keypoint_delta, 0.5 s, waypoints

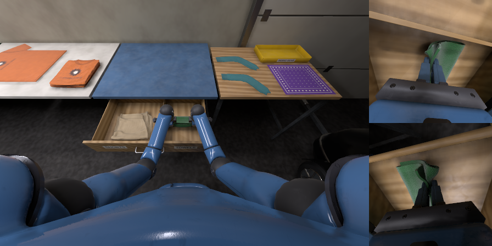R 74 764 479, 0 98 21, 0 21 -98, 12. L -99 764 478, 0 98 21, -4 -21 98, 10. Base. Head 0 57. Camera 1461, 0 84 54, 100 0 0

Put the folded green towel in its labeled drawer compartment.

R500528475500502491500499501 L499527474501502495500500503 B500500500 E500500
